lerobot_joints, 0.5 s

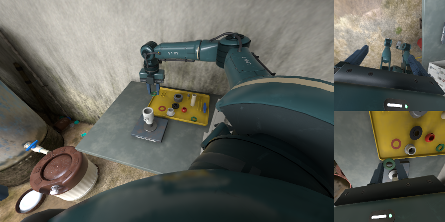R joints 90 58 -99 81 -89 81 -104, 512 -385 925, 0 0 -100, -80 -60 0, 33. L joints 102 49 -75 129 -69 103 -96, 313 162 1096, 0 0 -100, 0 -100 0, 110. Torso joints 407. Base. Head -45 46. Camera 86 -57 1335, 49 -49 -72, -71 -71 0
{"right_j1.pos": 90.0, "right_j2.pos": 58.2, "right_j3.pos": -98.9, "right_j4.pos": 81.3, "right_j5.pos": -88.9, "right_j6.pos": 81.2, "right_j7.pos": -104.2, "right_grip.pos": 30, "left_j1.pos": 101.6, "left_j2.pos": 48.9, "left_j3.pos": -75.3, "left_j4.pos": 129.3, "left_j5.pos": -68.8, "left_j6.pos": 102.7, "left_j7.pos": -96.2, "left_grip.pos": 100, "t1.pos": 406.5, "forward.pos": 0.0, "left.pos": 0.0, "turn_left.pos": 0.0, "pan.pos": -44.9, "tilt.pos": 46.0}

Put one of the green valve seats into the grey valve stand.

{"right_j1.pos": 94.2, "right_j2.pos": 61.2, "right_j3.pos": -96.2, "right_j4.pos": 107.8, "right_j5.pos": -89.1, "right_j6.pos": 87.0, "right_j7.pos": -80.7, "right_grip.pos": 0, "left_j1.pos": 101.3, "left_j2.pos": 49.0, "left_j3.pos": -75.5, "left_j4.pos": 129.4, "left_j5.pos": -69.1, "left_j6.pos": 102.6, "left_j7.pos": -96.2, "left_grip.pos": 100, "t1.pos": 408.9, "forward.pos": -0.1, "left.pos": 0.0, "turn_left.pos": 0.0, "pan.pos": -44.9, "tilt.pos": 46.0}
